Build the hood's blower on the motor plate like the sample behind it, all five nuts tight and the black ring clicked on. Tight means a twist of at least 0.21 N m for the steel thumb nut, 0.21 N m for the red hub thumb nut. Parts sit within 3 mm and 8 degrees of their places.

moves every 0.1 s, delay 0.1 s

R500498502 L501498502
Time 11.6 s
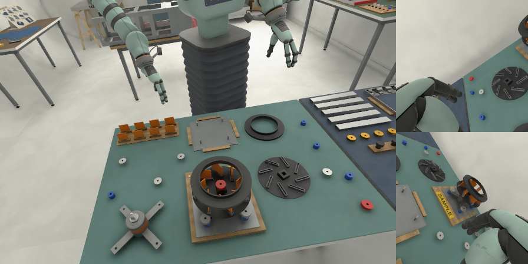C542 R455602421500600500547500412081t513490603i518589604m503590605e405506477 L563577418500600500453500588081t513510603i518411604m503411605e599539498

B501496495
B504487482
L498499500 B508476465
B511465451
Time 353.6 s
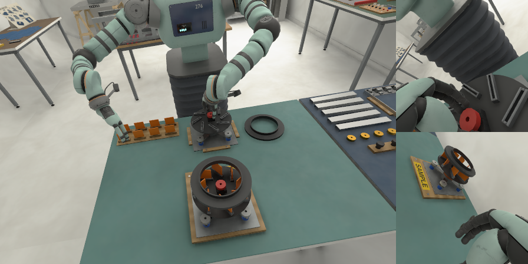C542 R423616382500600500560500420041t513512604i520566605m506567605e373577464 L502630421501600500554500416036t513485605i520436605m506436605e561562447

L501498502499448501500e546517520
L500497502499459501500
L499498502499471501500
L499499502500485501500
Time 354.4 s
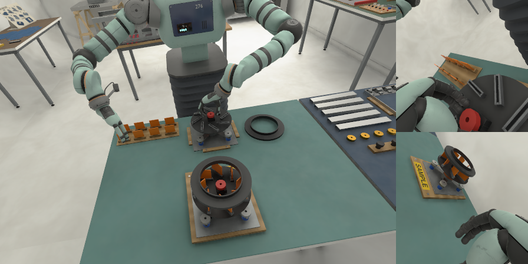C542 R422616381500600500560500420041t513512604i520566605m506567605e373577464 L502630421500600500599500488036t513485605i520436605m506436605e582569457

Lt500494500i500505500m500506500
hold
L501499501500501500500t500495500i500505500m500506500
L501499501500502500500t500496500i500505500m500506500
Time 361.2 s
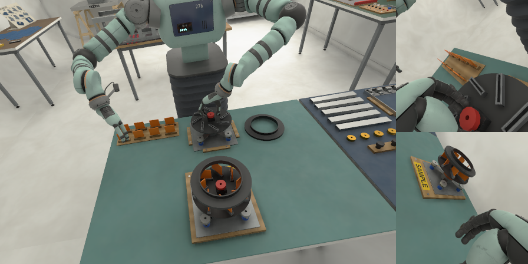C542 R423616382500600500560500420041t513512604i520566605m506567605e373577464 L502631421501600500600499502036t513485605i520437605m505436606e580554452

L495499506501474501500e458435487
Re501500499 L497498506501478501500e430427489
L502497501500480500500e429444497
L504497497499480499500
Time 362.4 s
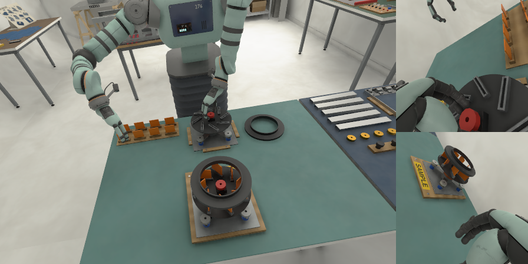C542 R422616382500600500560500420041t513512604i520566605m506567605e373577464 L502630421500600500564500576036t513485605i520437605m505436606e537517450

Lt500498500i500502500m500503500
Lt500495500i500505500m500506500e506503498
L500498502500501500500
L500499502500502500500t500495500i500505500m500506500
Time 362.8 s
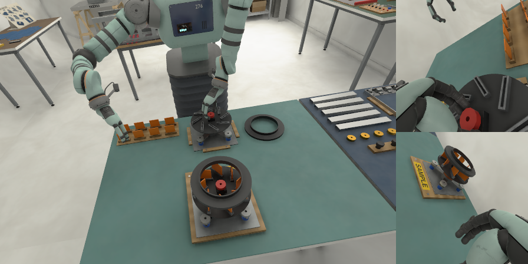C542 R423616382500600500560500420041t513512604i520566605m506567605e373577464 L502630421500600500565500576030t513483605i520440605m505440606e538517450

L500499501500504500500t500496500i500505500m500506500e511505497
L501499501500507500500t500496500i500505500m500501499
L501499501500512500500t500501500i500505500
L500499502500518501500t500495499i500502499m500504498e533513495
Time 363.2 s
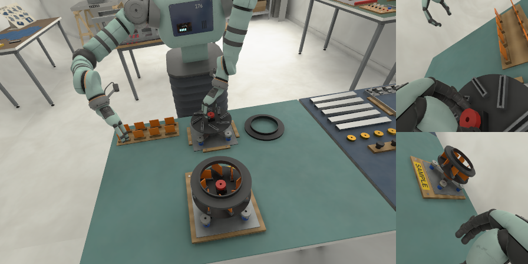C542 R423616381500600500560500420041t513512604i520566605m506567605e373577464 L502630421501600500571499570024t513480605i520443606m505443606e543518449

L499498503500529501500t500488497i499505498m500508498
L500499503500539501500t501481495i499508497m500511497
L502499500500546500500t502479494i499507498
L504499498499550500500t501480494
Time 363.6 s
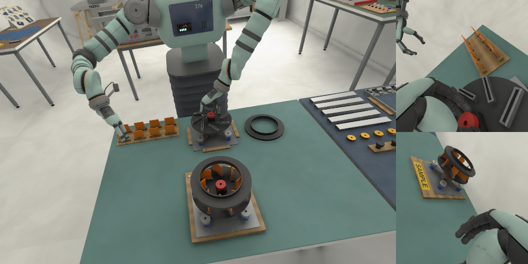C542 R423616382500600500560500420041t513512604i520566605m506567605e373577464 L501631422500600501596499529020t514480605i519448604m505446605e562528448

L504499498499551501500t499480494
L501499499500552501500t496483495i499507498m500510496
L500499499501552500500t496485495i499509497m500512495
L499499499501552500500
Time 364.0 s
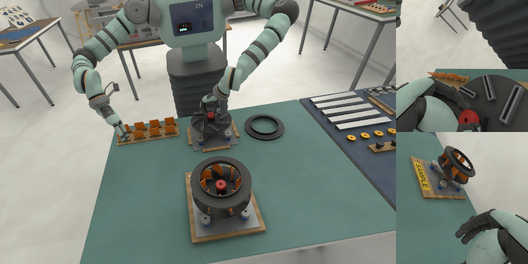C542 R422615382500600500560500420041t513512604i520566605m506567605e373577464 L502631422501600500589499453019t517477604i520446605m506444606e572550449

L499499499500553501500
L499498500499552501500
L499498500499552500500t495484495m499511496
L498499500500551499500
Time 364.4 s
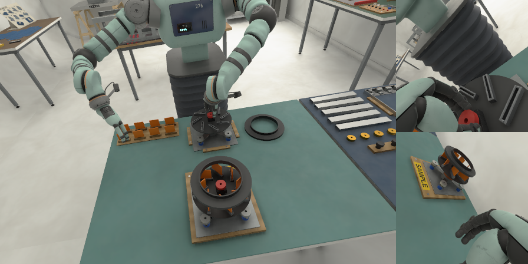C542 R423616382500600500560500420041t513512604i520566605m506567605e373577464 L503631421499600500530500405019t516477604i521447604m506444605e553552445

L498498501500541499500
L497498501499529500500
L498498502499516500500
L498498502
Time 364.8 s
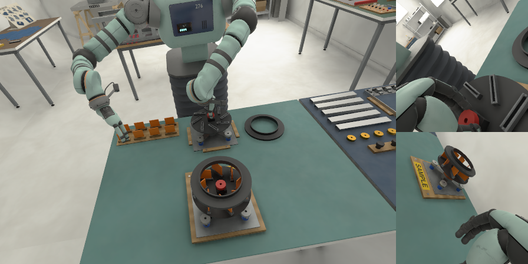C542 R423616381500600500560500420041t513512604i520566605m506567605e373577464 L503631421499600500477500403019t516477604i521447604m506444605e537551445

hold
hold
L498498502500507500500t497475490i498511496m499515494
L498498502500516500500t497472488i497513495m499517493
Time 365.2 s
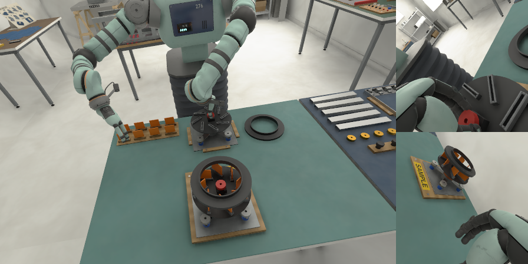C542 R423616382500600500560500420041t513512604i520566605m506567605e373577464 L503631421500600500473500404019t515477604i521447604m506444605e536551445

L497498502499528500500t498470488i497514495m499518493
L497498503499538500500i497514495
L497498503500542500500
L498498503500542500500
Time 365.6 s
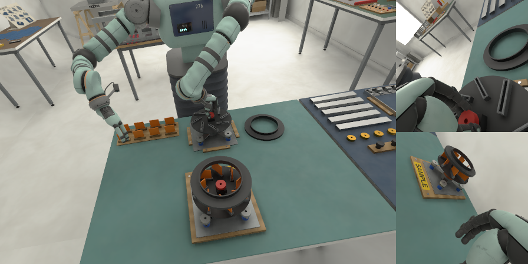C542 R423616381500600500560500420041t513512604i520566605m506567605e373577464 L503631421500600500434500425018t515477604i520447604m506444606e530548446

L498499503500536500500
L498499503500528500500t496471487
L498498504499516500500
hold
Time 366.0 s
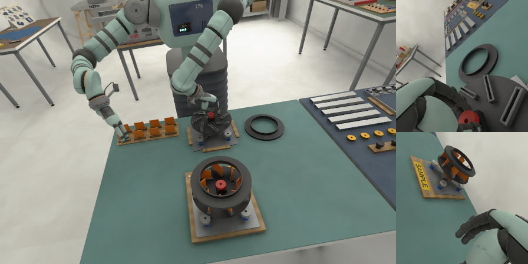C542 R423616382500600500560500420041t513512604i520566605m506567605e373577464 L502631420500600501407501464018t517477604i520447605m506445606e525542447

L499499503500502501500
Lt494471487i498515494
hold
L499499503500501500500
L499498503500507500500t493471487
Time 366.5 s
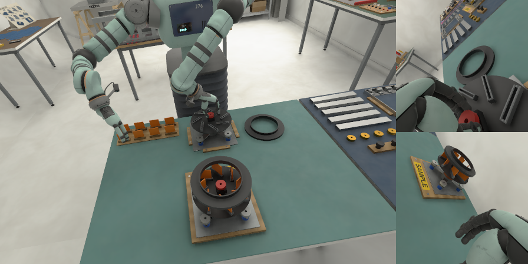C542 R423616381500600500560500420041t513512604i520566605m506567605e373577464 L502631420500600500406500466018t517477604i520447605m506445606e526541447

L499498504500514500500
L499499504499520500500
L499499504499523501500
L500498504500525501500t492471487
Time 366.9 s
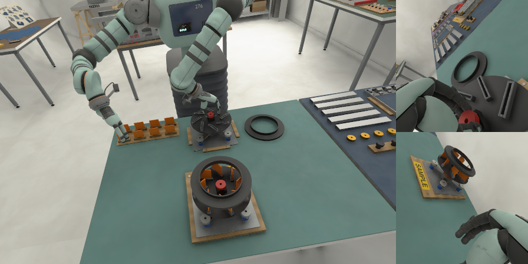C542 R423616381500600500560500420041t513512604i520566605m506567605e373577464 L502631420501600500401501483018t517477604i520447605m506445606e525539448

L500499504501524500500e503493500
L499499504500515500500e504499499
Lt490471487
hold
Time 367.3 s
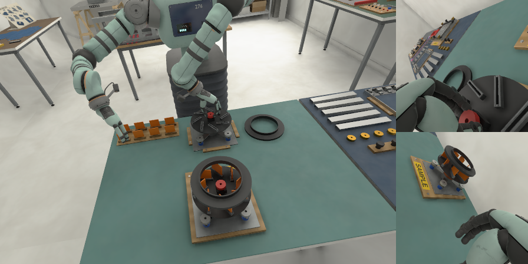C542 R422616381500600500560500420041t513512604i520566605m506567605e373577464 L502631420500600500401500513018t518477604i520447605m505445606e526536448

hold
L500499504500508500500t489471487
L500499504500515500500
L500499504500516501500
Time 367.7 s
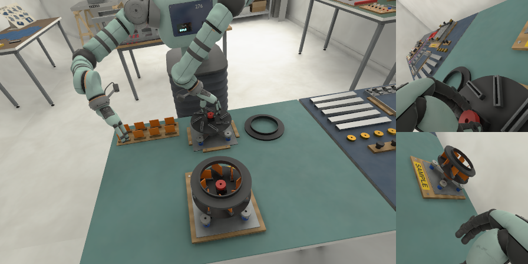C542 R423616381500600500560500420041t513512604i520566605m506567605e373577464 L502631420501600500401500517018t518477604i520447605m505445606e526536448

L500499504500514501500t487471487
L500499504500514500500
L500499504500514500500
hold
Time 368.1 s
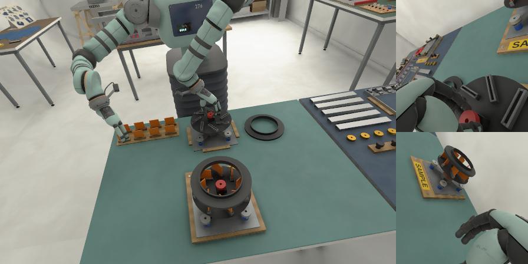C542 R423616381500600500560500420041t513512604i520566605m506567605e373577464 L502631420500600500407500537018t518477604i520447605m505445606e527533448

hold
L500499504500509501500
L500499504500516501500e505497499
L501499504500516500500e510501497
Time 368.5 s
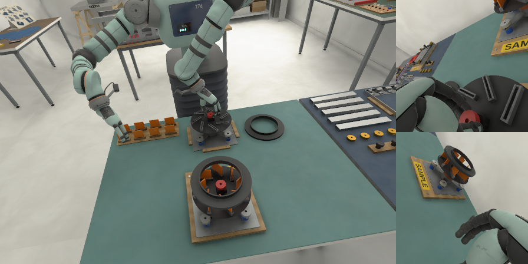C542 R423616381500600500560500420041t513512604i520566605m506567605e373577464 L502631420500600500411500546018t519477604i520446605m505445606e527531448

L501499504500515500500
L500499504500515500500
L500499504501514501500e506498499
L500499504501509501500e508501498
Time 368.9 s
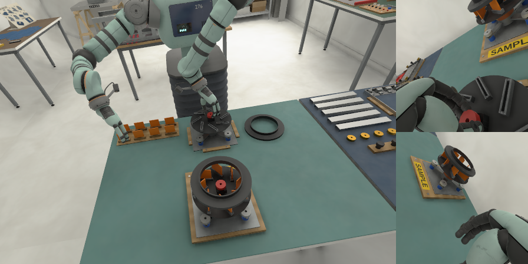C542 R423616381500600500560500420041t513512604i520566605m506567605e373577464 L502631421501600500423501563018t520477604i519446605m505446606e530531447

hold
L500499504500503500500
hold
R501496502 Lt491476491i499512496m500512495
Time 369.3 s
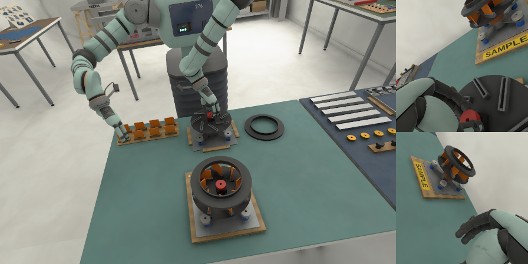C542 R423616381500600500560500420041t513512604i520566605m506567605e373577464 L502631421501600500427500568018t521476604i519446605m504446606e532531447

R501490502 Lt495492498i500504499m500504499
R501482502 Lt500501500i500499500m500499500
R501472502 Lt499502500
R501467502 L500498502t498503500i500499500m500498500
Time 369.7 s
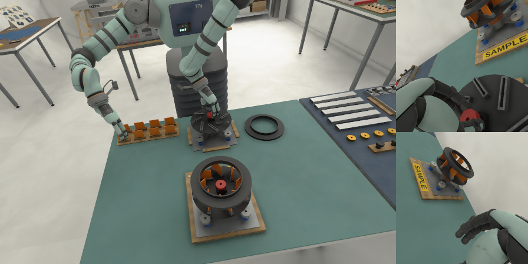C542 R422612381500600500560500420041t513512604i520566605m506567605e373575463 L502631421501600500427500569019t523476604i520444605m504446606e532531447

R501471501 Lt498503500i500499500m500498500
R501479501 L500496501t497506500i500496499m500493499
R500488501 L501488501500499500500t493512500i500488500m501487499
R501496501 L504481501500495500500t493511500i500486500m501487499
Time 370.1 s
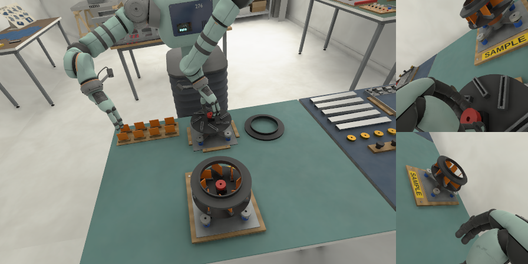C542 R423601382500600500560500420041t513512604i520566605m506567605e372569462 L502630421500600500428500569026t521480604i520441605m504442606e532530447

L511480499500482501500t494507500i500492500m501492499
L520483497500468500500i500499500m501498500
L526488495500458500500t498500500
R501498501 L529492494500452500500
